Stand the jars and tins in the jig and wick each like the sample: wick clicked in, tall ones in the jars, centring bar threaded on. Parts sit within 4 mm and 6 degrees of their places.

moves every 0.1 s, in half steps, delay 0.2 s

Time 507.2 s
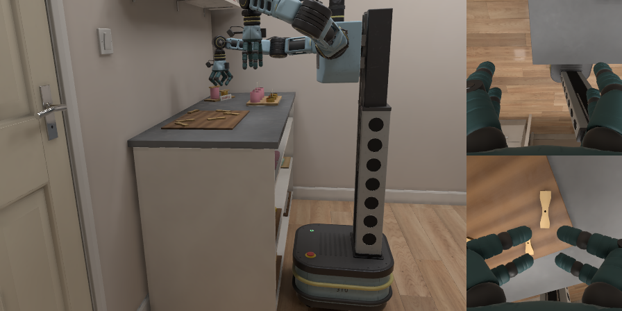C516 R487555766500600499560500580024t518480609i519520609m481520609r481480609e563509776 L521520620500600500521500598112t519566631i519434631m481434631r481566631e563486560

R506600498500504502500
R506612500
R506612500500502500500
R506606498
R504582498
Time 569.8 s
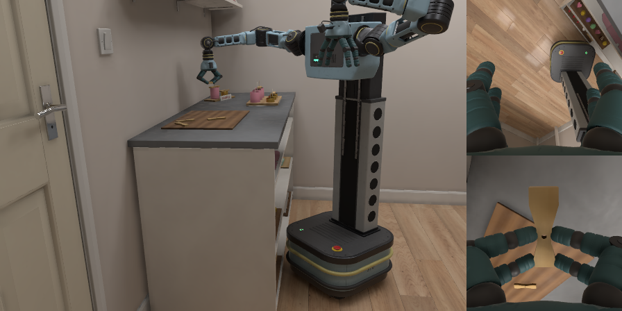C516 R471555794500600498592500539010t519487608i519513608m481518608r481482609e546495805 L592520598500600500447500585112t519566631i519434631m481434631r481566631e664486583

R506498504
hold
hold
hold
B501502494
B502505483
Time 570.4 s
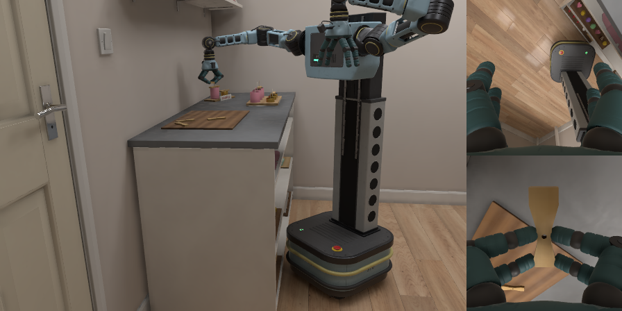C516 R472555796500600500588500547010t519487608i519513608m481518608r481482609e548494806 L592520598500600500447500585112t519566631i519434631m481434631r481566631e664486583

B504509469
B506513458
B508516447
B510519438
B511521430
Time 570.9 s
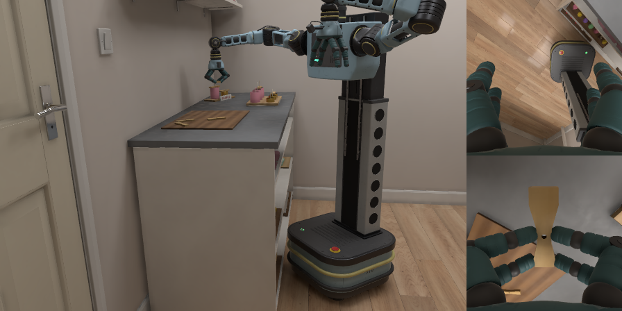C516 R482555806500600500592500538010t519487608i519513608m481518608r481482609e557494808 L582520598500600500455500589112t519566631i519434631m481434631r481566631e655486577

B512522424
B512523420
B513524419
B513524420
B512522423
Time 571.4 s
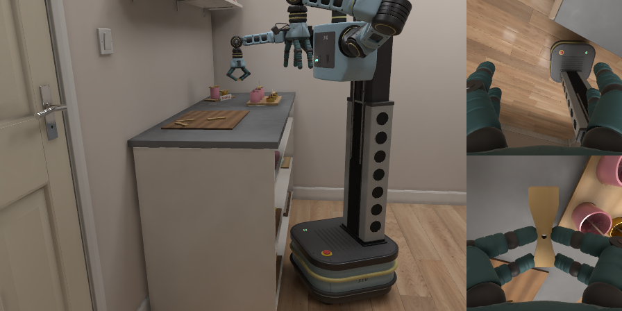C516 R514555828500600500599500513010t519487608i519513608m481518608r481482609e585494811 L556520601500600500480500598112t519566631i519434631m481434631r481566631e622486562

B511521428
B510519435
B509517443
B507514454
B505510465
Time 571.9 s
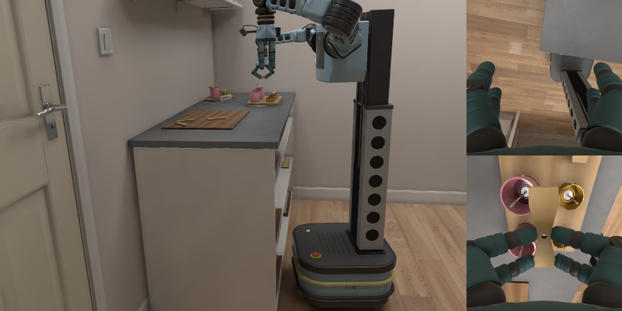C516 R549555841500600500599500487010t519487608i519513608m481518608r481482609e614494806 L531520611500600500506500600112t519566631i519434631m481434631r481566631e584486556

B503506478
B501503490
hold
hold
hold
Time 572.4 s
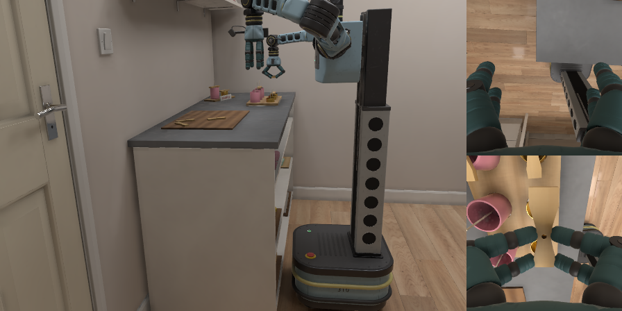C516 R562555843500600500597500478010t519487608i519513608m481518608r481482609e626493801 L523520616500600500515500599112t519566631i519434631m481434631r481566631e568486557

hold
R494510496502498504500
R488524495501496508500
R483552493503496512500
R481572490503496514500
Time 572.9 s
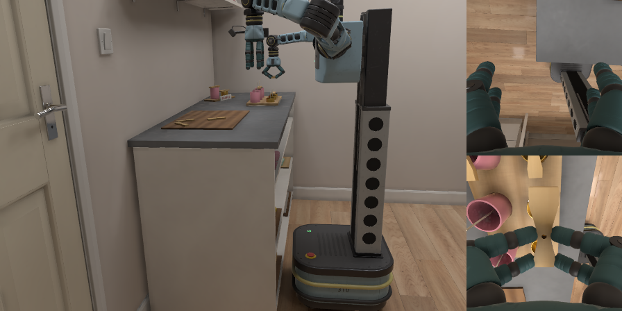C516 R562556843499600500598501478010t519487608i519513608m481518608r481482609e626494801 L523520616500600500515500599112t519566631i519434631m481434631r481566631e568486557

R487578493503496512500
R494570496
R500552498
R502540498
R502538498
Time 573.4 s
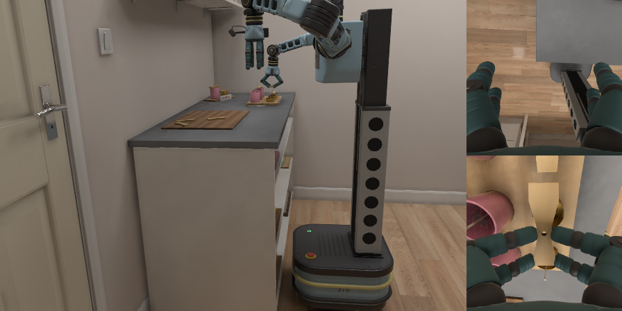C516 R559569842492600502598508481010t519487608i519513608m481518608r481483609e626495801 L523520616500600500515500599112t519566631i519434631m481434631r481566631e568486557

R502544498
R502540498
R500532498
R502518498
hold
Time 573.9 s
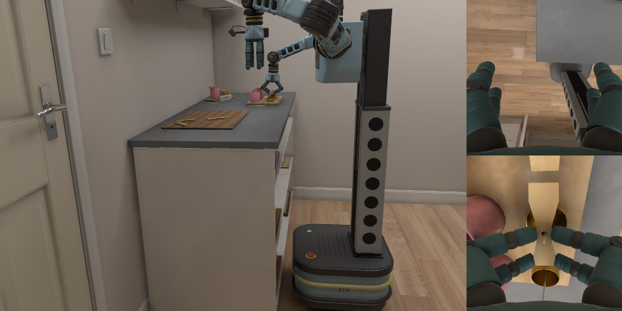C516 R559578842492600502598508481010t519487608i519513608m481518608r481483609e624497802 L523520616500600500515500599112t519566631i519434631m481434631r481566631e568486557

hold
hold
Rt500501499i500498499m500498499r500503498
Rt500501500i500499500m500499500r500501500
Rt500499500i500501500m500501500r500499500
Rt500497500i500503500m500503500r500497500
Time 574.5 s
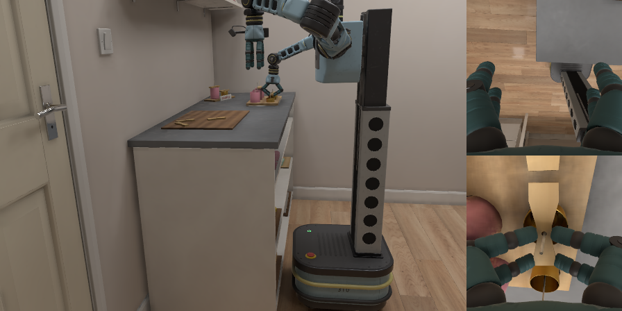C516 R559580842492600502598508481010t519487608i519513608m481518608r481483609e623498802 L523520616500600500515500599112t519566631i519434631m481434631r481566631e568486557

Rt500495500i500504500m500504500r500495500
hold
Rt500496500i500504500m500501500r500499500
Rm500499500r500501500
Ri500503500
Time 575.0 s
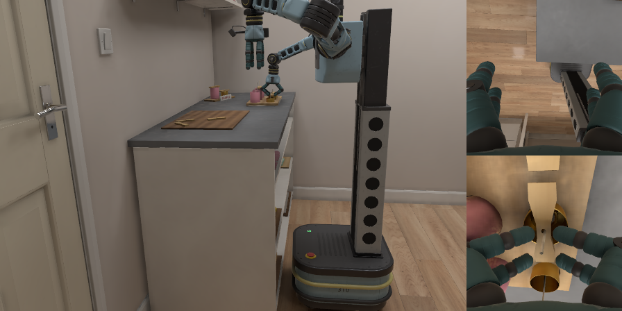C516 R559580842492600502598508481018t519482608i519517608m481521609r481478609e623498802 L523520616500600500515500599112t519566631i519434631m481434631r481566631e568486557

hold
R500496498
R500486498
R500470498
R502442498
R502414498t500499500
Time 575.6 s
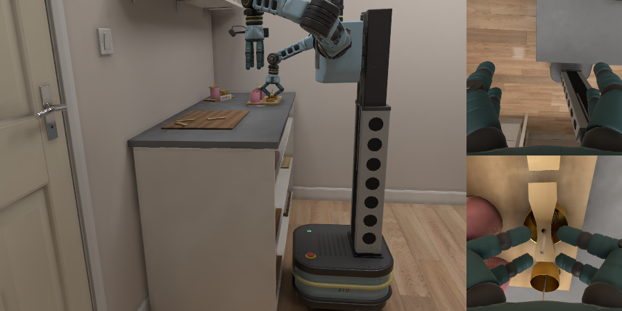C516 R559579842492600502598508481024t519480608i519521609m481520609r481479609e623498802 L523520616500600500515500599112t519566631i519434631m481434631r481566631e568486557

R498394494
R493390487500502500500
R478408468498508498500
R464434447498512498500
R442464421498518496500
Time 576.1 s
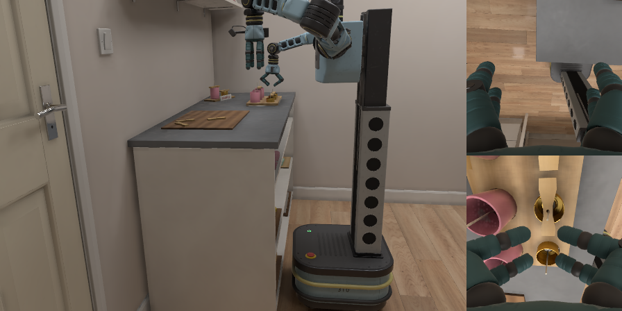C516 R558566842492600502598509481025t519479608i519521609m481520609r481479609e627493801 L523520616500600500515500599112t519566631i519434631m481434631r481566631e568486557

R430484402498522496500
R419494389496526496500
R417498385496528498500
R415498385496528498500
R415500383498528498500
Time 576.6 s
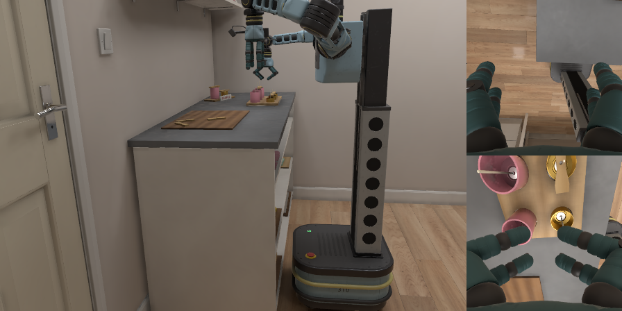C516 R547555826494600502595506468025t519479608i519521609m481520609r481479609e623496802 L523520615500600500515500599112t519566631i519434631m481434631r481566631e568486557

R415500383498526496500e408576499
R417500381498526496500e400570490
R417498381498526498500e395566480
R421498379498528498500e394560471
R423498378498528498500e393552463
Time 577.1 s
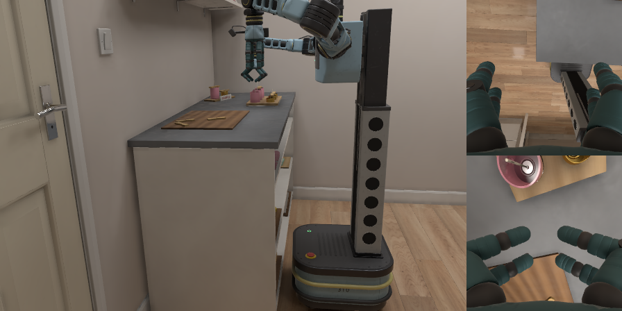C516 R531555805497600502588503452025t519479608i519521609m481520609r481479609e607511803 L523520616500600500515500599112t519566631i519434631m481434631r481566631e568486557

R426500376498528498500e395532460
R428500374498526500500e399512458
R428498374498526500500e403498454
R432498374498526500500e406488450
R434498374498528500500e408484445
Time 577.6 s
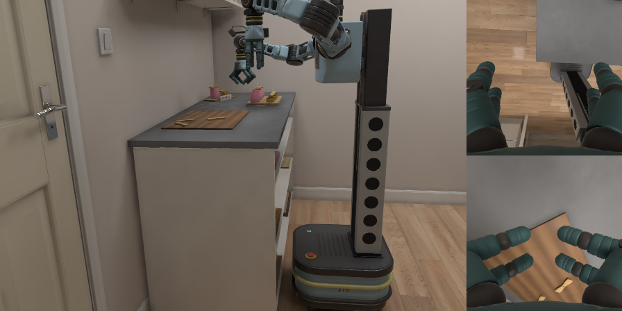C516 R513555777500600501575501434025t519479608i519521609m481520609r481479609e585520796 L523520615500600500515500599112t519566631i519434631m481434631r481566631e568486557

R436498373500528500500e411478439
R438500371500528502500e413480431
R440500371500528502500e414488419
R440500371498528502500
R442500371498528502500
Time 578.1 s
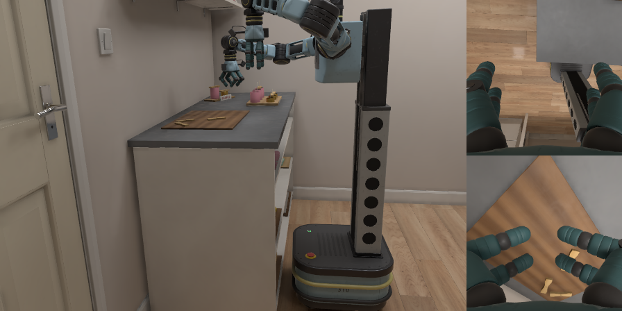C516 R500555751501600501561500421025t519479608i519521609m481520609r481479609e566517784 L523520615500600500515500599112t519566631i519434631m481434631r481566631e568486557

R442500369498526502500
R444500373500526502500
R447500381500524502500
R457500404500520502500
R471500432500514504500
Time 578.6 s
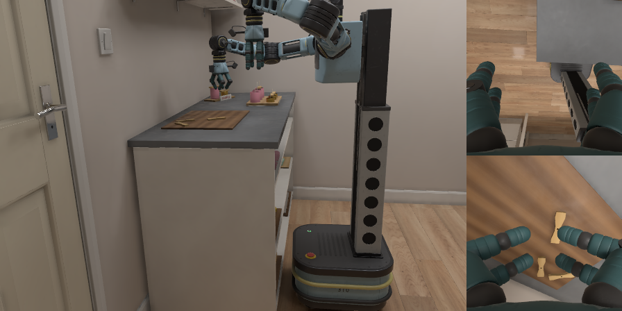C516 R487555724502600500545500410025t519479608i519521609m481520609r481479609e551515763 L523520615500600500515500599112t519566631i519434631m481434631r481566631e568486557

R485500463
R495500486498504504500
R500500498498502502500
hold
hold
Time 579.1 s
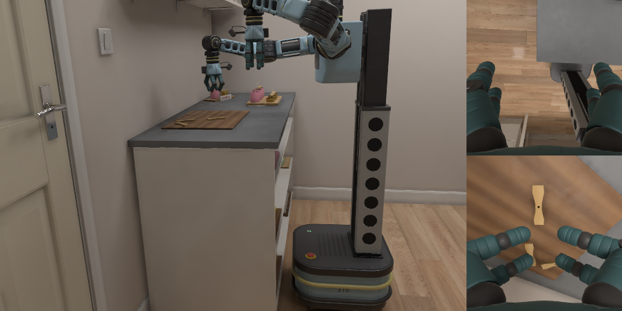C516 R481555710501600501535501406025t519479608i519521609m481520609r481479609e546512749 L523520615500600500515500599112t519566631i519434631m481434631r481566631e568486557

hold
hold
hold
R504498504
hold
hold
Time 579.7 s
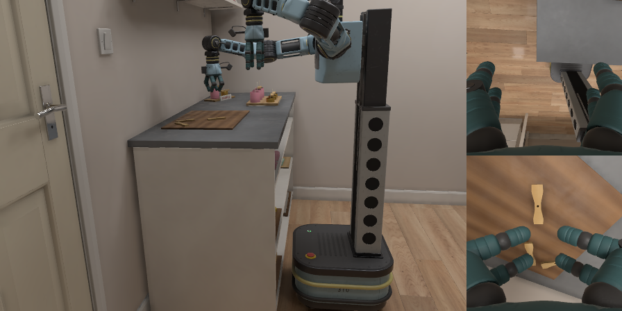C516 R481555710500600500535500406025t519479608i519521609m481520609r481479609e546512749 L523520615500600500515500599112t519566631i519434631m481434631r481566631e568486557

hold
R504510504
R503524508t500501500i500497499m500497499r500503499
R505550514t500500501i500500501m500500501r500501500
R507574519t500501500i500498499m500497499r500503499
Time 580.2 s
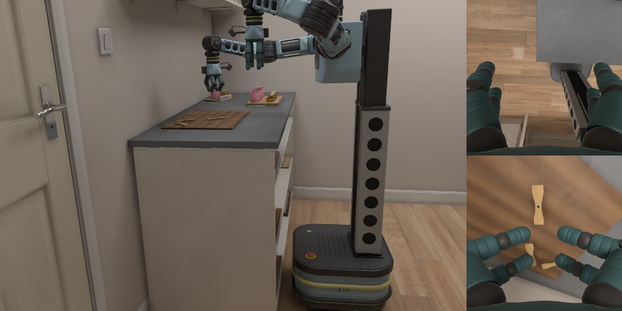C516 R481556710500600500535500406025t519479608i519521609m481520609r481479609e546512749 L523520615500600500515500599112t519566631i519434631m481434631r481566631e568486557

R509598519i500501501m500501501r500499501
R507610517m500501500
R505610512
R505602510r500499500
R506580504t500500501
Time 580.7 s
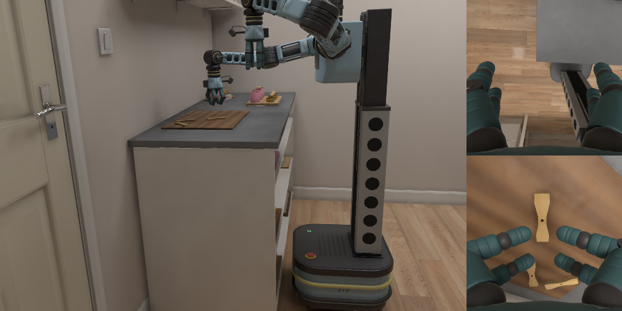C516 R482573713501600500535500406024t519480609i519520609m481520609r481480609e548519751 L523520615500600500515500599112t519566631i519434631m481434631r481566631e568486557

R504558502
R502530502
hold
R504502502
hold
